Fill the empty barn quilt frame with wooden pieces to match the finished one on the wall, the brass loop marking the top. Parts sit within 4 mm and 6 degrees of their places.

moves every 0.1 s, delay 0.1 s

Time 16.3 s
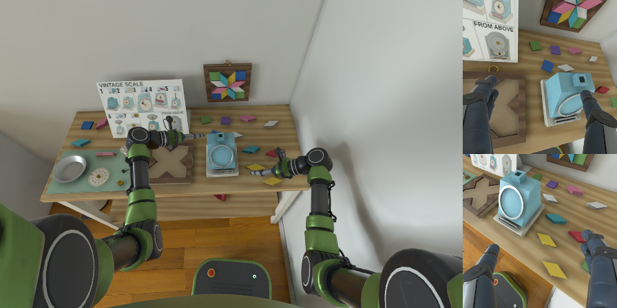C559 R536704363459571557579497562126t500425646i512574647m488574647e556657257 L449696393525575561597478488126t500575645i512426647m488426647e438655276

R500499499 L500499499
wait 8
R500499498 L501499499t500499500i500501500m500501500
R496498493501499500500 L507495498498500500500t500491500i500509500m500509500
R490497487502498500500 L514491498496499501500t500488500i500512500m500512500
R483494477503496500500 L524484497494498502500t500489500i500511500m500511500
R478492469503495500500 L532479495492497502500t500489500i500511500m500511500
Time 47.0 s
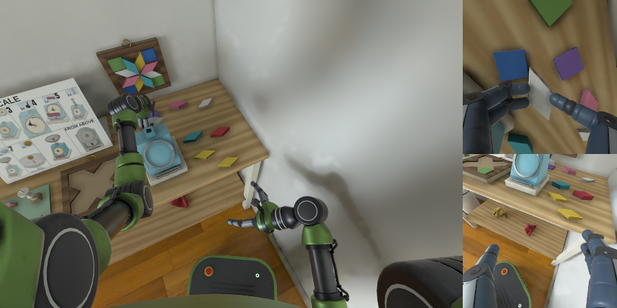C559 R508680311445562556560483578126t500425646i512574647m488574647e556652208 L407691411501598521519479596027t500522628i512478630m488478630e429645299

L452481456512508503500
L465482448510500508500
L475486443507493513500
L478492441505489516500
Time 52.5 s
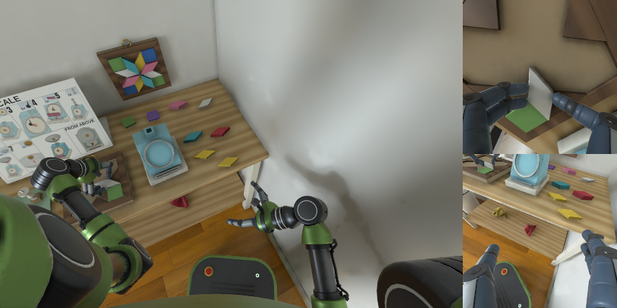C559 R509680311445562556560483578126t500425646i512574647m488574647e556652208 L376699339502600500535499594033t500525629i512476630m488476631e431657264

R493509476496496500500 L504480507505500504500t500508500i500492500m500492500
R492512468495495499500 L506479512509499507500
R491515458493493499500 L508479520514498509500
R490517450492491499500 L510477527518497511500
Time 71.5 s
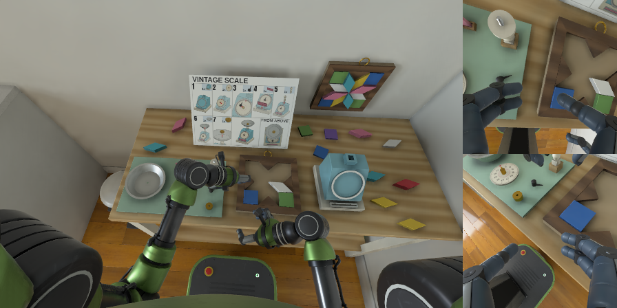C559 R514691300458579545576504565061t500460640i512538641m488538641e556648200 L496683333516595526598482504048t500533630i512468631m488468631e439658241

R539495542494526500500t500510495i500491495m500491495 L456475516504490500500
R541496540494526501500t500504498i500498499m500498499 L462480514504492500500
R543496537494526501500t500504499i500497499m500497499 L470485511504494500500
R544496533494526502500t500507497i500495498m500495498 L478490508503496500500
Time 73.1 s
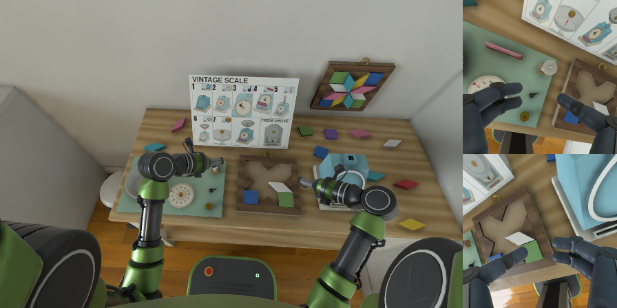C559 R568677323490591540588527462033t500475629i512525631m488525631e541656227 L475672341513592536597480517048t500533630i512468631m488468631e442658239

R569491486498525491500
R572497486498523490500
R573503484497522489500
R572509482496520489500
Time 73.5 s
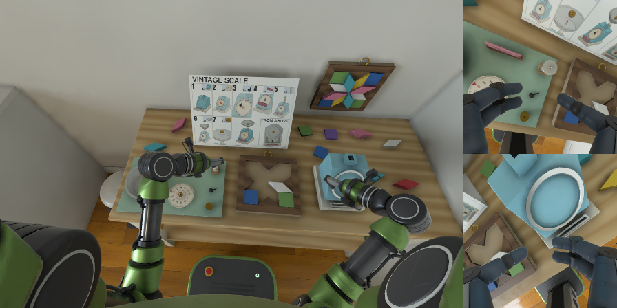C559 R590673318506592539576521439033t500475629i512525631m488525631e541657232 L475672341513592536597480517048t500533630i512468631m488468631e442658239

R571514479495518490500
R570517477494517492500
R569519475493516495500
R569520473492516498500
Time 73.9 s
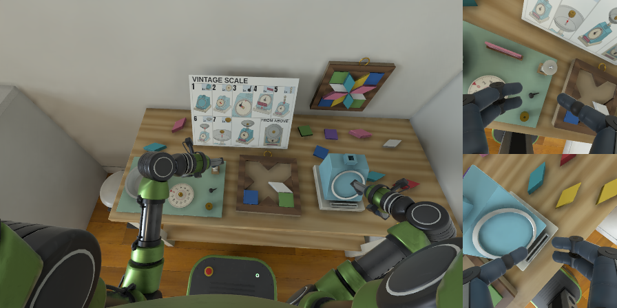C559 R612677312522592532564511424033t500475629i512525631m488525631e544658237 L475672341513592536597480517048t500533630i512468631m488468631e442657239

R569518472492516501500
R569516472493516503500
R570512472493517506500
R571511474494517508500
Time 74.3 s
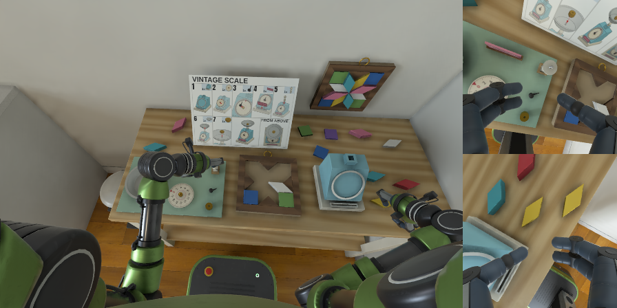C559 R634683304526594520550505413033t500475629i512525631m488525631e554659244 L475672341513592536597480517048t500533630i512468631m488468631e442657239

R568512481493515512500
R561516490492513515500
R549518501492509516500
R536519507492506515500
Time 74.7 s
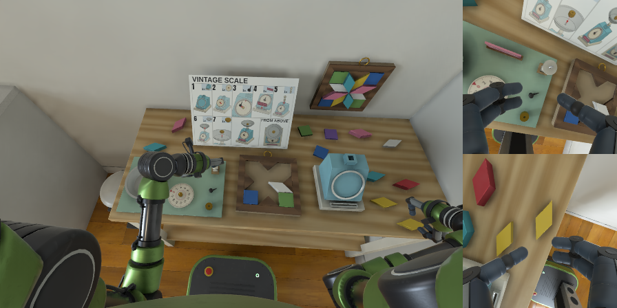C559 R655687297517598509534503406033t500475629i512525631m488525631e572656250 L475672341513592536597480517048t500533630i512468631m488468631e442657239

R520519507493503512500
R509518504495501509500
R501513501
hold
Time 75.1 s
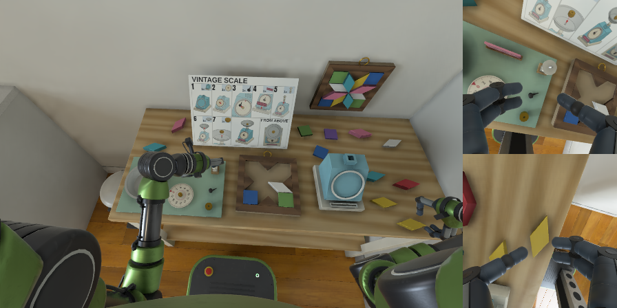C559 R663694299502600501529500404033t500475629i512525631m488525631e586652254 L475672341513592536597480517048t500533630i512468631m488468631e441657239

hold
hold
hold
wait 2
R499498500 L498500499
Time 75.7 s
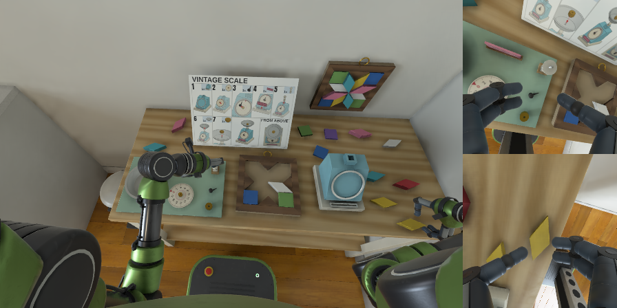C559 R663696299500600500529500404033t500475629i512525631m488525631e587651255 L475672341513592536597480517048t500533630i512468631m488468631e441657239

hold
hold
hold
R499505499
R499512499
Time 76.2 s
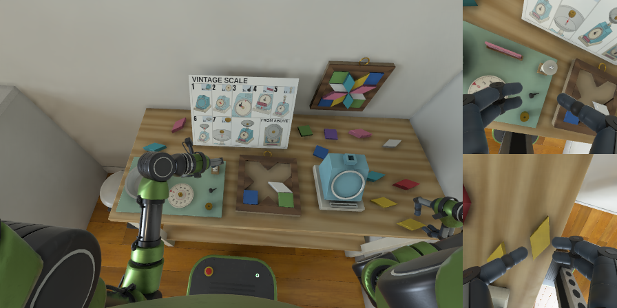C559 R663696299500600500529500404033t500475629i512525631m488525631e587651255 L475672341513592536597480517048t500533630i512468631m488468631e442657239

R499519499
R500522499
R499520499
R499515499
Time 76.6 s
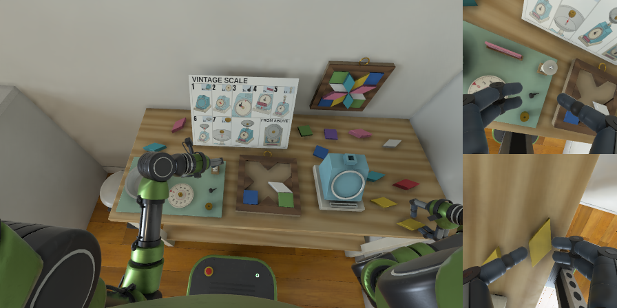C559 R663701299500600500529500404033t500475629i512525631m488525631e587652255 L475672341513592536597480517048t500533630i512468631m488468631e442657239

R499509499
hold
hold
hold
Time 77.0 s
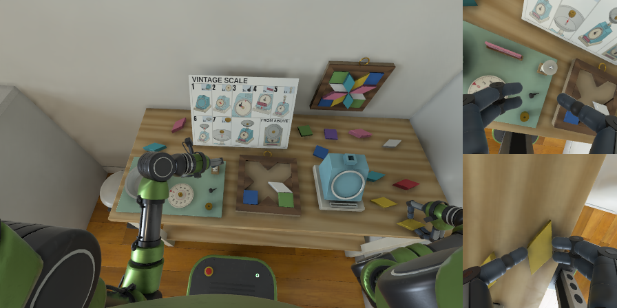C559 R663705299500600500529500404033t500475629i512525631m488525631e587652255 L475672341513592536597480517048t500533630i512468631m488468631e442657239

Rt500504500i500496500m500496500
Rt500505500i500495500m500495500
R499499499t500505500i500495500m500495500
Rt500501499i500499499m500499499
Rt500502498i500498498m500498498
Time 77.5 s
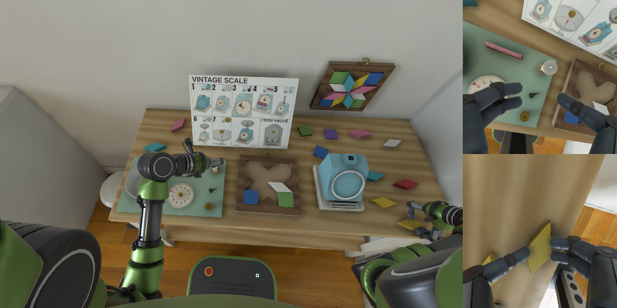C559 R664705299500600500529500404027t500478629i512522631m488522631e587652255 L475672341513592536597480517048t500533630i512468631m488468631e442657239

R499499499t500503498
R499497499t500506498i500495499m500495499
R499496499i500495499m500495499
R499495499t500507498i500494499
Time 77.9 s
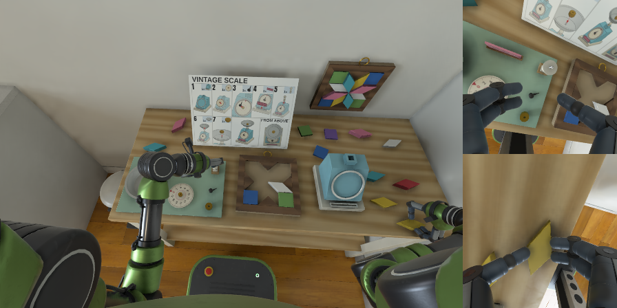C559 R663705299500600500529500404027t500478629i512522631m488522631e587652254 L475672341513592536597480517048t500533630i512468631m488468631e441657239

R499494499t500507497i500494498m500494498
R499494499t500508496
Ri500493497m500493497
hold
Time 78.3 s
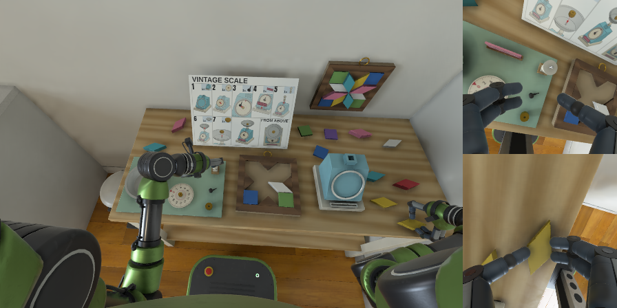C559 R663703299500600500529500404027t500478629i512522631m488522631e587652255 L475672341513592536597480517048t500533630i512468631m488468631e442657239

Rt500509496i500492497m500492497
Rt500510495
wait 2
R497491500500500499500
R493484501501499498500
R484478502502497494500
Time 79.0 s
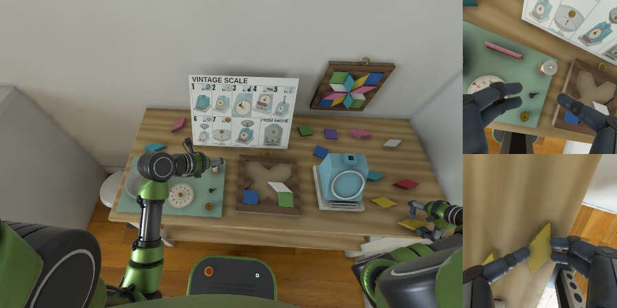C559 R663703299500600500529500404027t500478629i512522631m488522631e587652254 L475672341513592536597480517048t500533630i512468631m488468631e441657239

R474476504505495491500
R463473506507492487500
R454469507509490484500
R447465509510488483500
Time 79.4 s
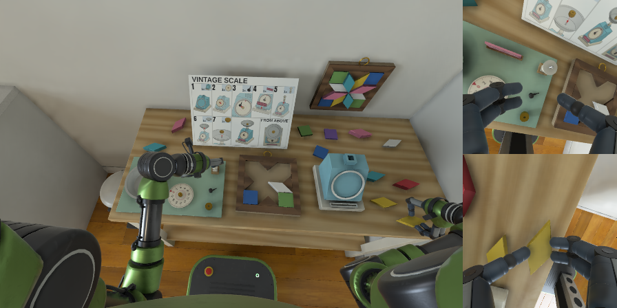C559 R657696300508600504533501406027t500478629i512522631m488522631e578655252 L475672341513592536597480517048t500533630i512468631m488468631e441657239

R442463511511486483500
R438463511510485485500
R435464511508483488500
R433467512505483492500
